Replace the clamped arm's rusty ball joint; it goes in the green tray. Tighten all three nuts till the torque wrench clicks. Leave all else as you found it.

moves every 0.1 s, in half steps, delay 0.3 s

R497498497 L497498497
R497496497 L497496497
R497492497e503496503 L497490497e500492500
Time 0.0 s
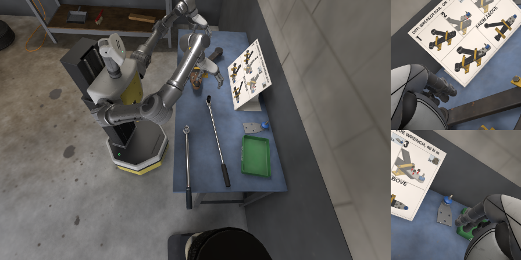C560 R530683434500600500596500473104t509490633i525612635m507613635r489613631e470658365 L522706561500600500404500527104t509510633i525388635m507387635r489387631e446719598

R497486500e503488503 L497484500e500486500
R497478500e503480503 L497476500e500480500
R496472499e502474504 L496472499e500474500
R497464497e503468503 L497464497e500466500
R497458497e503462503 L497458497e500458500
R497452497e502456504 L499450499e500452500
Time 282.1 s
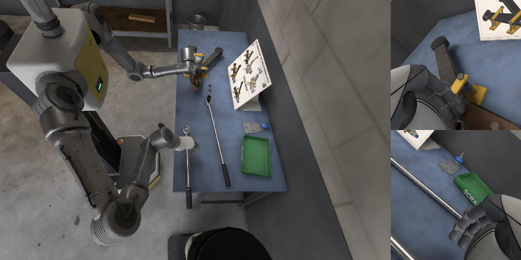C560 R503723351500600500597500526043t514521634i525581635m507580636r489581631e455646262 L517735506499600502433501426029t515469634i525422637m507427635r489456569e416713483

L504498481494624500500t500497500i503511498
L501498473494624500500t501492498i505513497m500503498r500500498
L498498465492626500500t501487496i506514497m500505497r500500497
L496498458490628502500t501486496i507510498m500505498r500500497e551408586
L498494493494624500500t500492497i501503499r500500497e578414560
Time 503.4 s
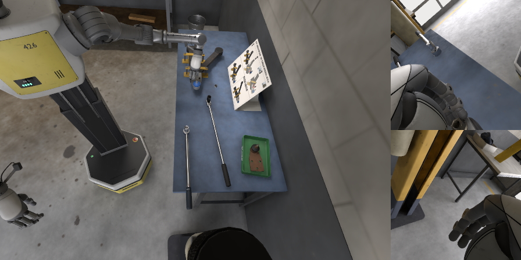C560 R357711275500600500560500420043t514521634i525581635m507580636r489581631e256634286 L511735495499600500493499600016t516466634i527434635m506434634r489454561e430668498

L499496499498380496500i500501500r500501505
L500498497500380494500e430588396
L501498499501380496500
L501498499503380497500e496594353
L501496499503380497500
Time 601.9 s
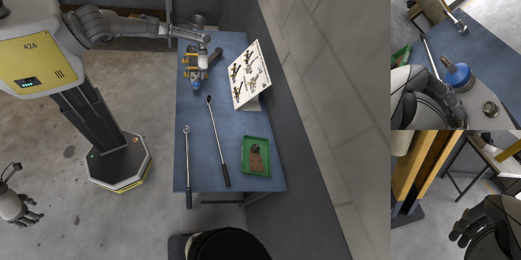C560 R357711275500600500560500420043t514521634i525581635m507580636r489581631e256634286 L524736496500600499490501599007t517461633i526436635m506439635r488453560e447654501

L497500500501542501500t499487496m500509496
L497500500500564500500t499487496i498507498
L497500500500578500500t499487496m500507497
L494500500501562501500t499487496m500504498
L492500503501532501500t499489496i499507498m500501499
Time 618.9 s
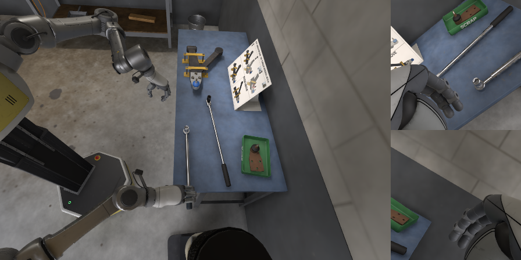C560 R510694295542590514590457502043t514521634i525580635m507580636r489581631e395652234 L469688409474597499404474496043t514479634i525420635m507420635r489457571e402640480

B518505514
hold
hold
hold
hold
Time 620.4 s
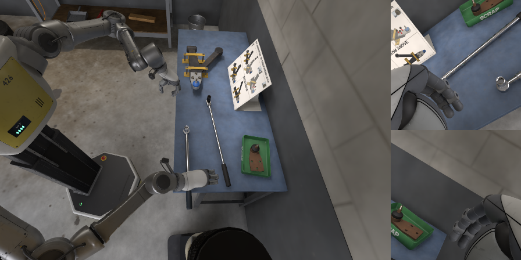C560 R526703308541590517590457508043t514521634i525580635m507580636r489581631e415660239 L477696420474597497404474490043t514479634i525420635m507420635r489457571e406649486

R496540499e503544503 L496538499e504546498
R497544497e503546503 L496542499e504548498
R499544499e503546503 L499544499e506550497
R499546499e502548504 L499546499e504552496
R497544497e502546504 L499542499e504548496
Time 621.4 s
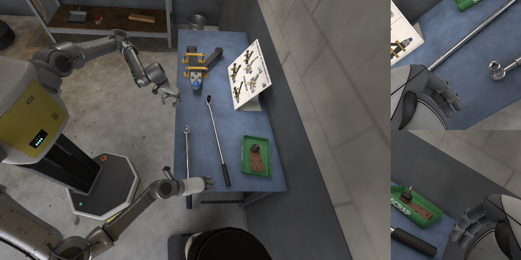C560 R525726308541590517590457508043t514521634i525580635m507580636r489581631e415684239 L476720420474597497404474490043t514479634i525420635m507420635r489457571e405672486

hold
hold
hold
hold
Lt499503501i500495502m500498501r500500501
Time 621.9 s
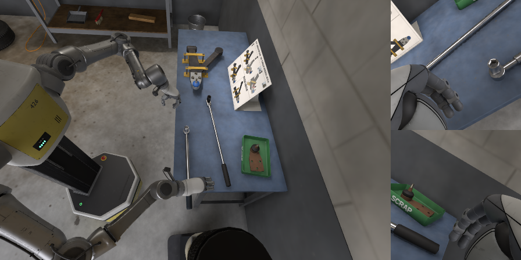C560 R525727308541590517590457508043t514521634i525580635m507580636r489581631e415685239 L477721420474597497404474490043t514479634i525420635m507420635r489457571e406674486

Lt498513502i500488502m500490501r499502514
Lt496522501i500477501m500478501r498489542
Lt496525499i499477499m500476501r497458557
Lt497519497m500477499r499431544
Li499490498r501448520
Lr502473502
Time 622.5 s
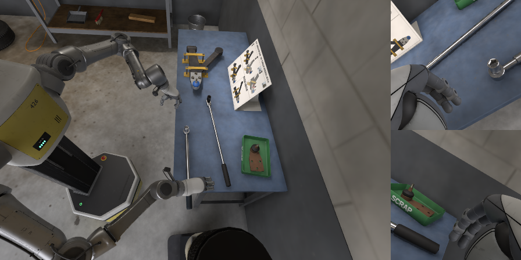C560 R526727308541590517590457508043t514521634i525580635m507580636r489581631e415685239 L477721420474597497404474490084t510500635i525397637m507401637r488448613e406674486

Li500497499r501488498
R497498497t500498500i500502500m500502500r500502500 L498498496t501496501i500501500m500502500r500497499
R491500492 L507504481501500493500t501492501i500504500m500505500r500503499
R487502488m500502500 L516508466501500487500t502489501i500507500m500509500r500510500
R485502483 L523510455501502484500t502489500i501506499m500510500r500511500
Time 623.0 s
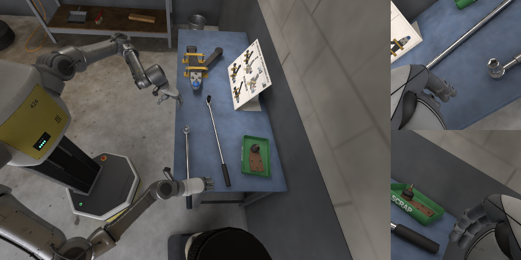C560 R526727308541590517590457508043t514521634i525581635m507580636r489581631e415685239 L477721419474597497404474490104t509509633i524390635m507388635r488390632e406674486

R485502483 L524512454502502483500t502489500m500511500r500511500
R485502483 L524512457502502483500t502490500i500505499m500511500r500511500
R485502483 L523512458502500483500t502489500i500507500m500511500r500511500
R485502483 L524512457501500482500t502489500i500510500m500511500r500511500
R484502485 L523514455501500482500t502490500i500511500m500511500r500511500
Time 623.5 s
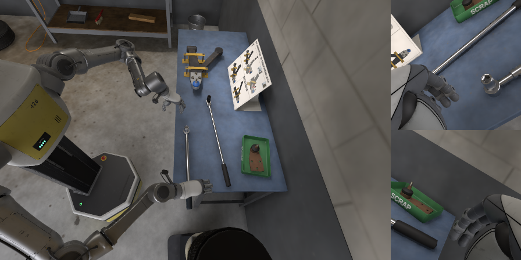C560 R523728305541589517590457508047t513519634i525582635m507582636r489583631e412686235 L483725410487599499401486491075t512492634i525400636m507403635r489406632e411683479

R484502485 L523512455501502484500t501491500i500511500m500511500r500505500
R485502483499500499500 L523512455501502484500t500498500i500511500m500505500r500505500
R485502483 L523512455502502483500t500498500i500506500m500505500
R485502483 L523514455501502482500t500498500i500505500m500503500
R485502483 L523512455501500482500t500498500m500501500
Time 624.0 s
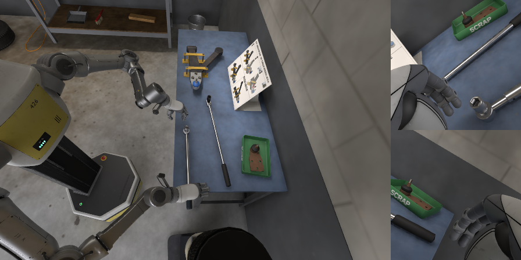C560 R519729301542589517590457509047t513519634i525582635m507582636r489583631e409687232 L490728399501600500400501491045t514478634i525416636m507419635r489419632e416692471

R485502483 L524514457499500483500t501489498i500507499m500503499
R484502485 L524514457501502484500t500499500i500502500m500501500
R485502483 L524514457502502483500t500495499i500504499m500503499
R487502485e494494489 L521516457502500483500t499504501i500498500m500500501e516524463
R485502486 L520520458501500484500
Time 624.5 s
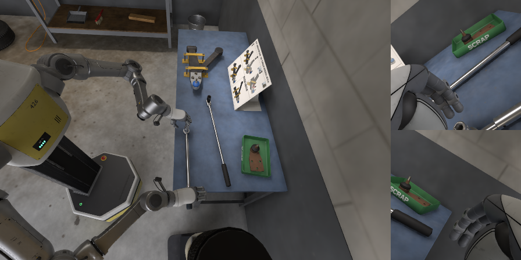C560 R516730297542589516590457509047t513519634i525582635m507582636r489583631e405688228 L497732388515599500401515493032t515472633i525424635m507423635r489422632e419701461

R484502485 L519528465500502486500
R484502485 L516536471500502489500
R485502483 L508544483500500492500t500501500
R487500485 L501548493
R487502485499500499500 L499552499
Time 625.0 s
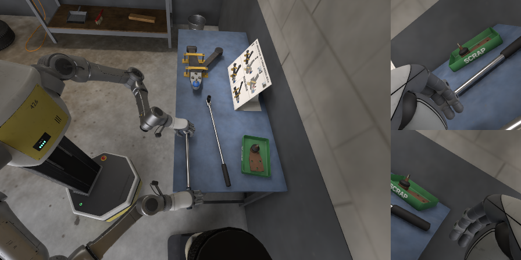C560 R513731293542589516590457509047t513519634i525582635m507582636r489583631e402688225 L504738378527596501404527494037t514476634i525422635m507422636r489422632e421707452

R485502486 L497552500e490514493
R484504485 L497544500
R485502486 L497532500
R490500490 L497516500
L499506501
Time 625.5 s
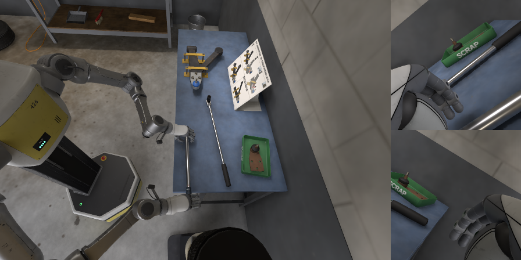C560 R510732289542589516589456509047t513519634i525582635m507582636r489583631e399688222 L504751377529596502404529493038t514476634i525422635m507422636r489422632e418712450

hold
hold
hold
hold
hold
R500500500 Lt500502501
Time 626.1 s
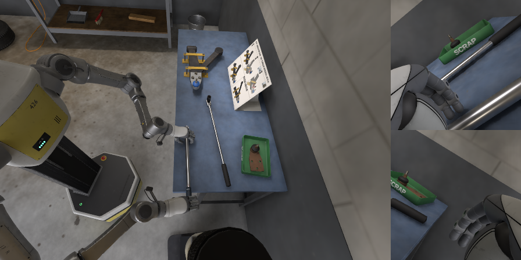C560 R508732288542589516589456509047t513519634i525582635m507582636r489583631e397688221 L504753377529596501404529493037t514476634i525422635m507422636r489422632e417713449

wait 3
L499502501501502499500t500499500i500501500m500503499r500502500
Lt501495500i500504500m500506499r500506500
hold
Lt501495500i500504500m500505500r500506500
Lt501496500i500504500m500504500r500506500
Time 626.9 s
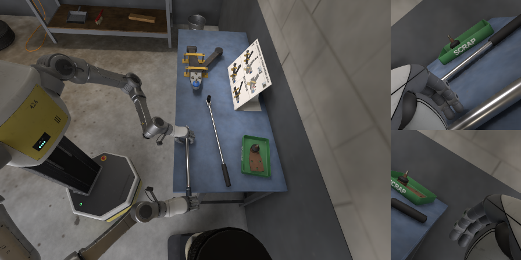C560 R509732288542589516589456509047t513519634i525582635m507582636r489583631e398688221 L504753377529596501404529494034t514474634i525423635m507425635r489424632e417712450

Lt501496500i500504500m500504500r500506500
Lt501496500i500504500m500505500r500506500
Lt500499500i500504500m500504500r500506500
L499500499500498500500t500501500i500504500m500499500r500506500
Li500504500m500499500r500506500
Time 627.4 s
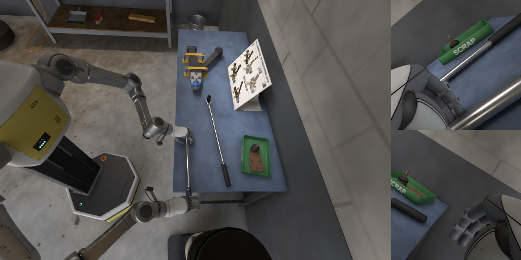C560 R509732288542589516589456509047t513519634i525582635m507582636r489583631e398688221 L504754377529596502405529494021t515468634i525430635m507432635r489433632e417713450

Li500502500r500504500
L497500500t501486496i499505498m500505498r500500499
L499500501499500501500t503473491i498512496m499509497r500499499
L501496501499500513500t504464485i498517493m499511496
L508490500499500527500t504466486r500505498
L514486500501500540500t504467486i498518493m500511496r500507497
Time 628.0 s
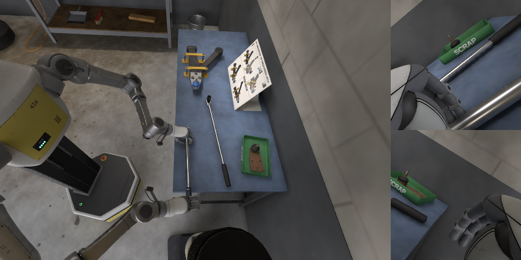C560 R509733288542589516589456509047t513519634i525582635m507582636r489583631e398688221 L504754377529596502405529494018t516467634i525433635m507433635r489437632e417713449

L518484501500500547500t504467485
L520484502500500552500t504466485r500505498e570450472
L520486502500500555500t504466485r500503499e572448464
L520488502499498557500t504466485e571450454
L520490502498498558500t503466485
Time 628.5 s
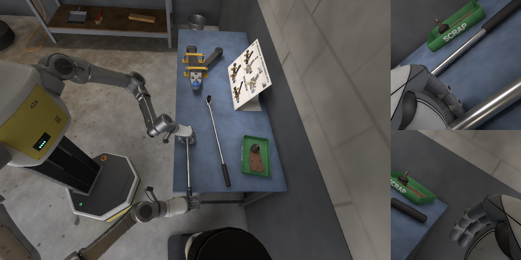C560 R509733288542589516589456509047t513519634i525582635m507582636r489583631e397688221 L506753377500600502400500494016t516466634i525434635m507434635r488439630e429705446

L520494502496498557500t503467485
L520496502497500555500t503467486m499511495
L520498502497500552500t503467486
L517502502496500548500t503467486
L514504502496498543500t503467486
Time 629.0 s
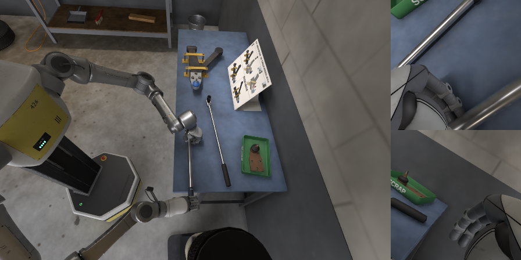C560 R509733288542589516589456509047t513519634i525582635m507582636r489583631e397688221 L509752377451587500413451493016t516465634i525434635m507433635r488438631e444694432

L510504501497498533500t503467486
L504504501499500518500t503467486
L499504501t503467486
R499498501 L496504502500500500500t503467486r501502499
Lt503467485
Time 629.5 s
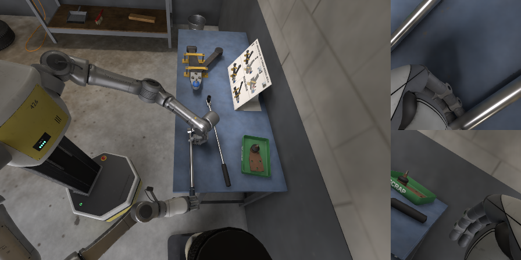C560 R509732288542589516589456509047t513519634i525582635m507582636r489583631e397688221 L512752377422562497438422495015t516466634i525434635m506434635r488439631e455684410

Lt502474491i498514495m500507497r500502500
L496502502t500491498i499505499m500502499r499501500
L496502502501498501500t500501500i500499500m500499500r499500500
L496500502499500501500r500499500
L496498502i500499500m500498500r500498500
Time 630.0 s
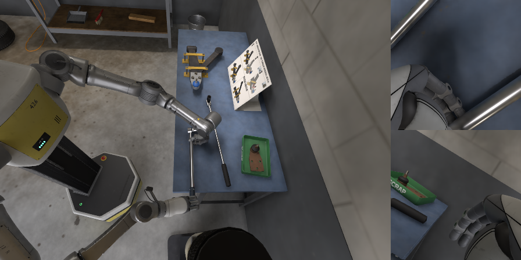C560 R508732288542589516589456509047t513519634i525582635m507582636r489583631e397688221 L512752377422562498438422495016t516467634i525434635m506434636r489439631e455684410

Lt500500499i500499500m500497500r500498500
L496498502500500497500t500502500i500497500m500494500r500496500
L493496502502500480500t499506500i500493500m500490500r500491500
L490496502503500462500t499508500i500490500m500486500r500486501
L489498503503500445500i500493500m500485500
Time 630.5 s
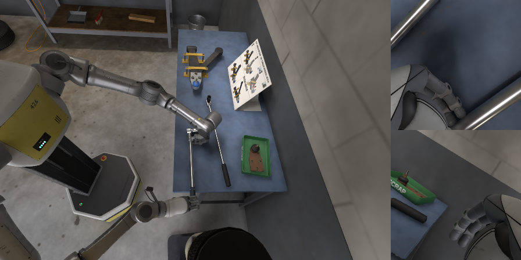C560 R509732288542589516589456509047t513519634i525582635m507582636r489583631e397688221 L513752377422562498438422496019t515468634i525431635m506434635r488437631e455684410

L486500503504500432500m500487501r500493500
L484500502505502422500m500491501
L483500498503502418500m500500501
L481502496502502419500m500505500e423554565
L481504496501502424500m500507500e425554548
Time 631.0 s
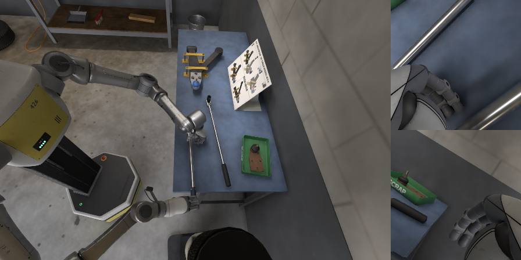C560 R509732288542589516589456509047t513519634i525582635m507582636r489583631e397688221 L513752378461592502408461494041t514476634i525423635m506416635r488423631e441696436

L484506499499502434500
L489504498498502446500t501496500
L491502497499502460500
L493502496499502477500t501495500
Lt501495500
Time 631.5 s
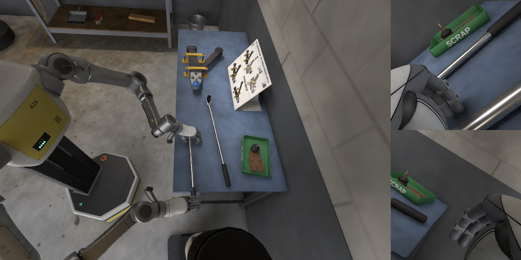C560 R509732288542589516589456509047t513519634i525582635m507582636r489583631e397688221 L512753378521598503402521495041t514479634i525423635m506422635r488422631e424709447

Lt501495500
hold
hold
L499500499500500497500
L497500500
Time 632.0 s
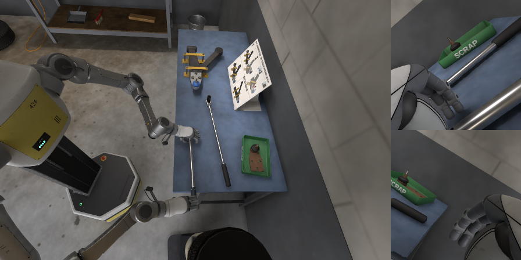C560 R509732288542589516589456509047t513519634i525582635m507582636r489583631e397688221 L512753378530595503405530496037t514476634i525423635m506422635r488422631e421711447

Lt500499500i500502500m500502500r500502500
L496500502t500499500i500504500m500505500r500504500
L494502500501502499500t500501500i500504500
L494502500t500501500i500504500m500505500r500504500
L493502502i500505500m500505500r500504500
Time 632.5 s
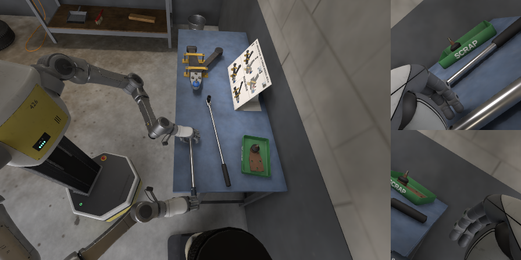C560 R509732288542589516589456509047t513519634i525582635m507582636r489583631e397688221 L512753377530595503405530496034t514475634i525424635m506424635r488424631e420711447

L493502502m500505500r500504500
L493502502499502499500i500505500m500505500r500504500
L493502502i500505500m500505500r500504500
L492502503500500500500i500505500m500505500r500504500
Li500505500m500505500r500504500
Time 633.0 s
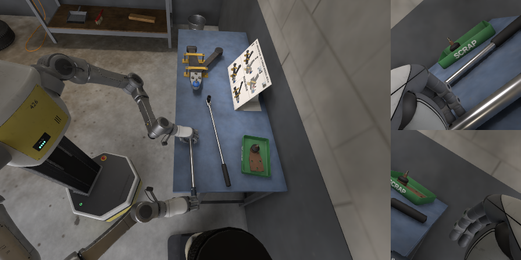C560 R509732288542589516589456509047t513519634i525582635m507582636r489583631e397688221 L511754378531595503405531497024t515472634i525431635m506432635r488430631e420711448

Li500505500m500505500r500504500
Li500505500m500505500r500504500
Lt500499500i500501499m500501499r500505500
L496498499500500500500t501485497i498507497m500504498r500507500
L496490499502500507500t503473492i497514494m500507496
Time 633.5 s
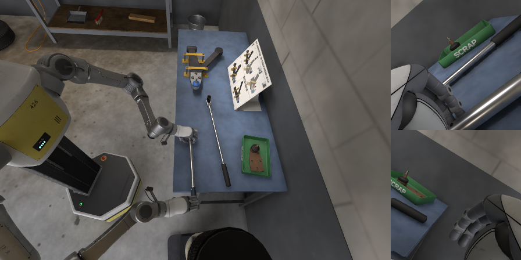C560 R509732288542589516589456509047t513519634i525582635m507582636r489583631e397688221 L511754378530595503405530497018t515472633i525438636m506438636r488436631e420711448

L499482499505500515500t504466488i497518492m500510495
L501476499506498522500t503468488e539470490
L501472499504496528500t504467487i497521491m499513494r501505498e545466487
L500476500501496534500t503467487e548466482
L500476500500496538500t503467487
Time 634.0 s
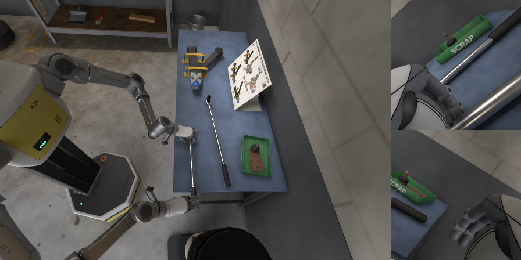C560 R509733288542589516589456509047t513519634i525582635m507582636r489583631e397688221 L510753378521598506402521497015t515469634i525438635m507438636r488442631e424709447

L503476500501494540500t503467487m499513494
L503478500501494540500t503467486
L503482500501494540500t503467487
L503484500501492540500t503467487
L501484501500492538500t503467486
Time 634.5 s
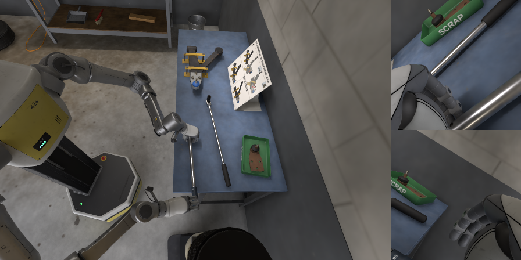C560 R509732288542589516589456509047t513519634i525582635m507582636r489583631e397688221 L510750378487599507401488492014t515469634i523438635m507438636r489443631e434701442

L501486501498492540500t503467486
L501486501498492540500t503467486
L501488501500492538500t503468487i498521491m499514493
L501490501500494538500t503468487
L501492501498494540500t503468487
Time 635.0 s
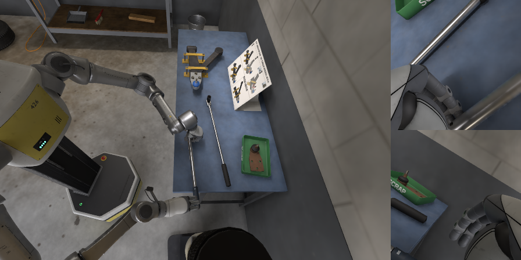C560 R509732288542589516589456509047t513519634i525582635m507582636r489583631e397688221 L509748378453588504412454487014t516468634i523438636m507438636r489443631e443695432

L503494503497492538500t503468487
L500498503497492535500t502468487
L500498503498494528500t502468487
L499498501498496523500t502468487
L499500501496496516500t502468487
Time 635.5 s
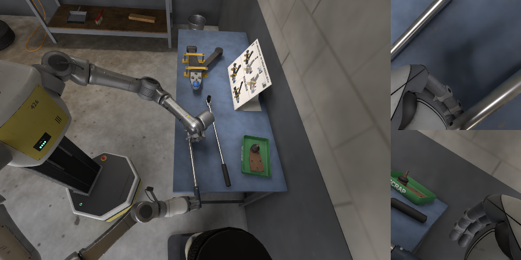C560 R509732288542589516589456509047t513519634i525582635m507582636r489583631e397688221 L509747378425566499435426484014t516468634i524437636m506438636r489442632e451688419

L496502502496496510500t502468487
L496502502t502468487
Lt502468487
L497496500t502468487
L497494500503500500500t502468487
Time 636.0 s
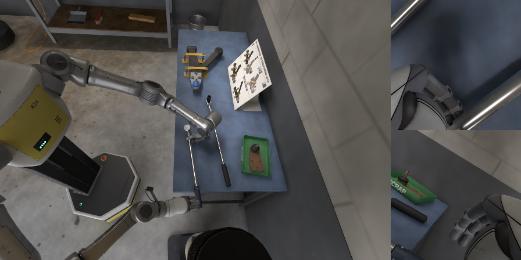C560 R509732288542589516589456509047t513519634i525582635m507582636r489583631e397688221 L508748378417555494446417485014t516468634i524438636m506438636r489442632e454685410

Lt502468487i498520491
Lt502468487
Lt502468487
L496494499t502468487i495519492
R506510503 Lt502468487
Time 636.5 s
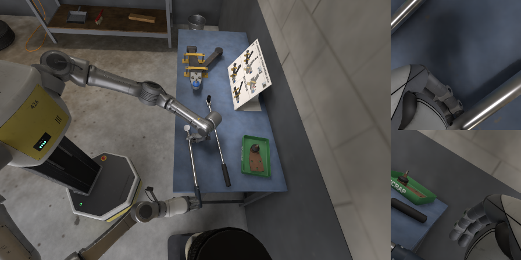C560 R509732288542589516589456509047t513519634i525582635m507582636r489583631e397688221 L508749378417555495446417484014t516468634i527438636m506438636r489442632e454685410

R519526507 Lt502468487
R529544510500498500500 Lt502468487i497520491m500515492r499506497
R536554512500496500500 Lt502468487
R537564513 Lt502468487
R537566516e523540563 Lt502468487
